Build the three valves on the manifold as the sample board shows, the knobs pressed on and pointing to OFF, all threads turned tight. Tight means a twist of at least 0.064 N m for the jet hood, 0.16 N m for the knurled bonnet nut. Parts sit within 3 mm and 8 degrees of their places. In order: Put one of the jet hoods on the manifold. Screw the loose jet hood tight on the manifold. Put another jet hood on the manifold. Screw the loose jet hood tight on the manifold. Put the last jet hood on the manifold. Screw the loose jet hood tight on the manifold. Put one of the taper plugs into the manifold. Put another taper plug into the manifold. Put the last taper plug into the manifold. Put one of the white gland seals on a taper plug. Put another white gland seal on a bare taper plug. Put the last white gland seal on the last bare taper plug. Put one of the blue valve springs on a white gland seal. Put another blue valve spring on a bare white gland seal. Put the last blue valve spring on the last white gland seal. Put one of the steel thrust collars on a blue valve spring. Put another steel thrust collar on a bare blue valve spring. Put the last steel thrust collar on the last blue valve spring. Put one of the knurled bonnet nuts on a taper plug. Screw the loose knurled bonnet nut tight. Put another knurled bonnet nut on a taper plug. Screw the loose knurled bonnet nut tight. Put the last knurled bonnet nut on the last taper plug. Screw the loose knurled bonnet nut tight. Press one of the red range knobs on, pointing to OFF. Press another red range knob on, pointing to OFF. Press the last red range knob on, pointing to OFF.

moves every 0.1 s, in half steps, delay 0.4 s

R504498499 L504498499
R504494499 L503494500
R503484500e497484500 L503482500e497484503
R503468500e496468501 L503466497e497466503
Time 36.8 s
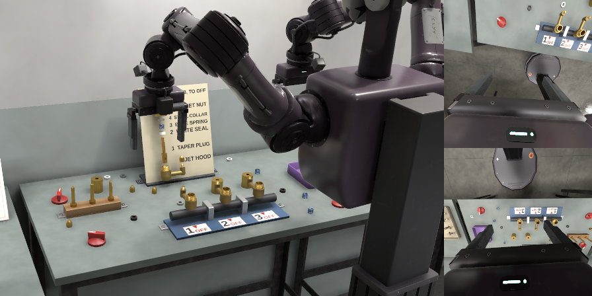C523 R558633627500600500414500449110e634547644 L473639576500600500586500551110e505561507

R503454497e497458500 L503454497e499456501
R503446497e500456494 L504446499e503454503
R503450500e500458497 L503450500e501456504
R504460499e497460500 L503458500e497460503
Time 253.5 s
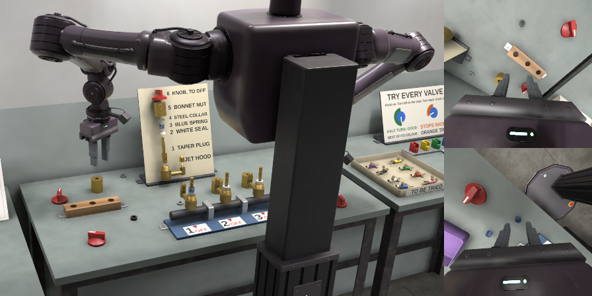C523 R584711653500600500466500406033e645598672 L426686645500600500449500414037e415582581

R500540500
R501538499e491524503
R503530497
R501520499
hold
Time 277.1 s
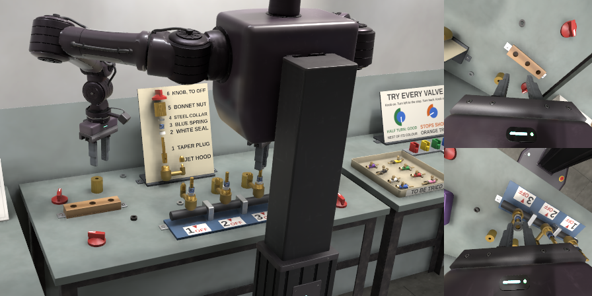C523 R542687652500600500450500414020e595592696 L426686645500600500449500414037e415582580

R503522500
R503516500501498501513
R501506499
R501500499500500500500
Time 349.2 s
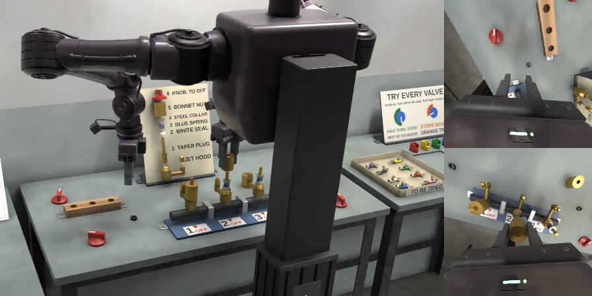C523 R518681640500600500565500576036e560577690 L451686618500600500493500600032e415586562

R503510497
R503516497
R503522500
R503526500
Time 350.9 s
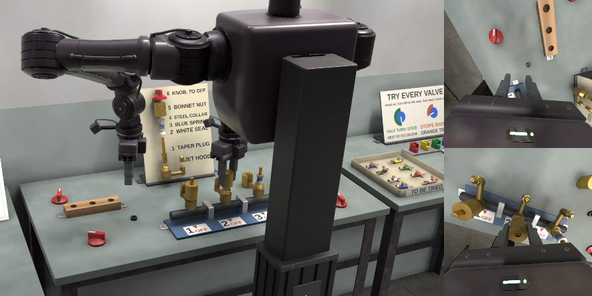C523 R518694640500600500564500577036e558585689 L451686618500600500493500600032e415586562

R503508500
R501504499500500500500
hold
hold
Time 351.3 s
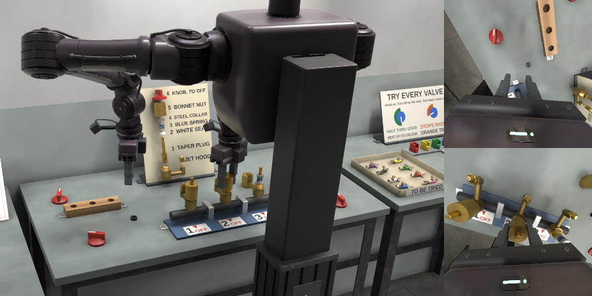C523 R518697640500600500564500577036e557587689 L451686618500600500493500600032e415586562

R501504499500544500500e503512500
R501504499500586500500
R501504499500602500500
R501504499500604500500
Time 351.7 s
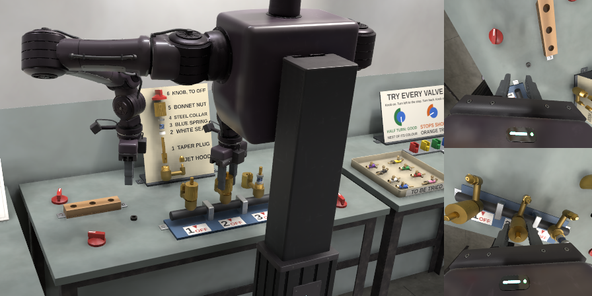C523 R518697640500600500564500577036e557588689 L451686618500600500493500600032e415586562

R501502499500604500500
R501502499500604500500e514532500
R501502499500604500500
R501502499500604500500
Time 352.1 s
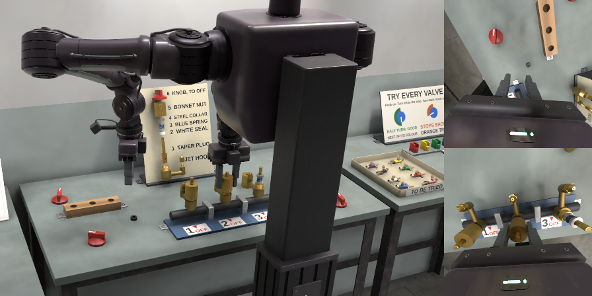C523 R518697640500600500596500527036e559592689 L451686618500600500493500600032e415585562

R501502499500604500500e506512500
R501502499500604500500e499496501
R501502499500604500500e503504500
R501500499500604500500e501500501
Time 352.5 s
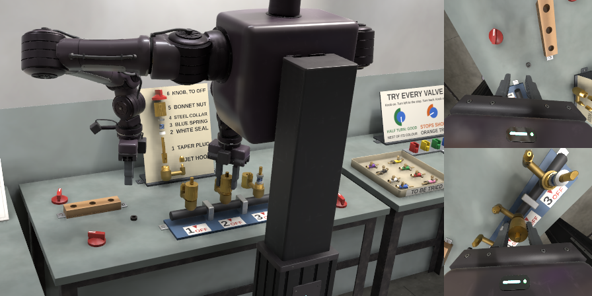C523 R518697640500600500588500452036e563599690 L451686618500600500493500600032e415585562

R501500499500604500500
R501500499501602501500e510520499
R503500497501602501500e508514500
R503500497500596500512e500500500
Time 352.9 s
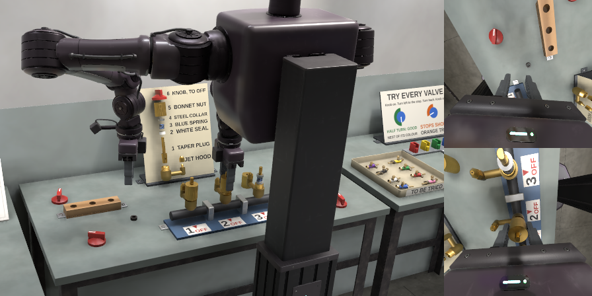C523 R518698640500600500528500404036e564601690 L451686618500600500493500600032e415585562

R503500497500560500500
hold
hold
R501500499501500501500
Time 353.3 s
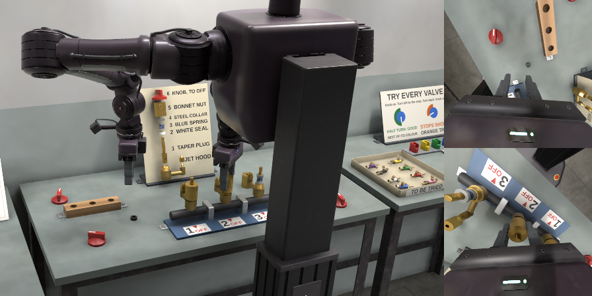C523 R518698640500600500453500412036e565603690 L451686618500600500493500600032e415585562

hold
hold
hold
hold
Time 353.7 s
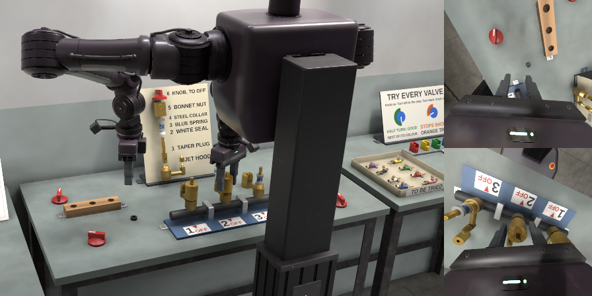C523 R518698640500600500439500421048e565603690 L451686618500600500493500600032e415585562

R503500500500454500500e490480501
R503500500500408500500
R501498499500392500500
R503498497500392500500e482468498
R504498499500392500500
R503498500500392500500
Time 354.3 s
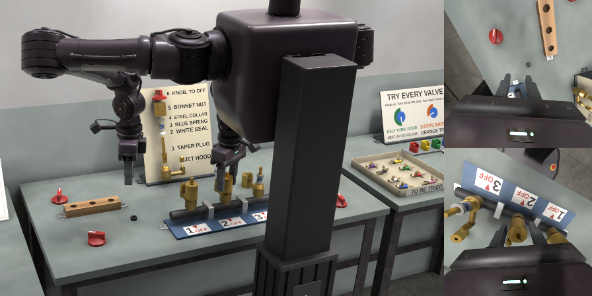C523 R518698640500600500450500413048e564602690 L451686618500600500493500600032e415585562

R503498500500392500500e480466494
R501500499500392500500
R501500499500392500500e479466492
R501498499500392500500
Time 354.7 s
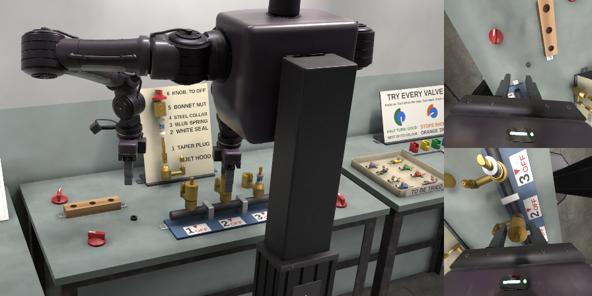C523 R518698640500600500529500404048e561595690 L451686618500600500493500600032e415585562

R503498500500392500500e478460488
R504500499500392500500
R503498497500392500500
R501498499500392500500e478464482
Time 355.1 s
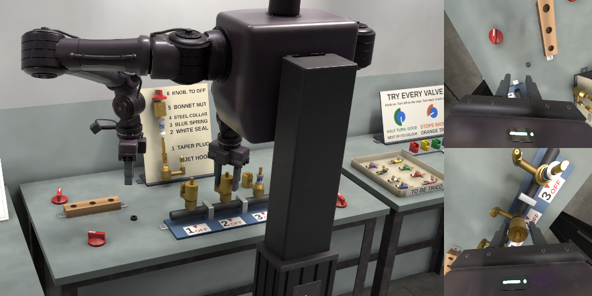C523 R518698640500600500590500457048e556588688 L451686618500600500493500600032e415585562

R503500500500392500500e488476490
R503498500499392501500
R503498500499392501500e499498499
R503500500500392500500e503504503
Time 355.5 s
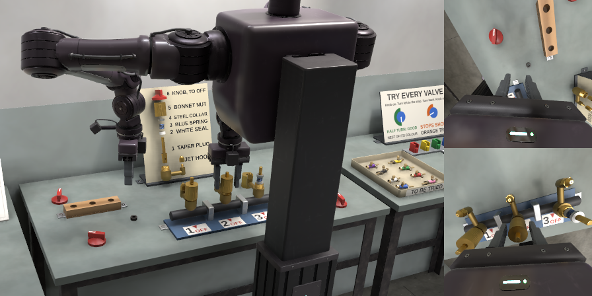C523 R518698640500600500593500537048e551580685 L451686618500600500493500600032e415585562

R501500499500392500500e501504501
R501500499500392500500e503504503
R501498499500392500500e500496500
R503498497500392500500e501502501
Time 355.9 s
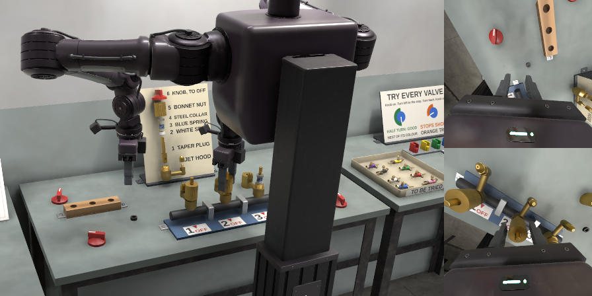C523 R518698640500600500536500593048e549576683 L451686618500600500493500600032e415585562

R503498497500392500500e501500501
R503500500500392500500e500498500
R503500500500392500500e501502501
R501500499500392500500e494494497
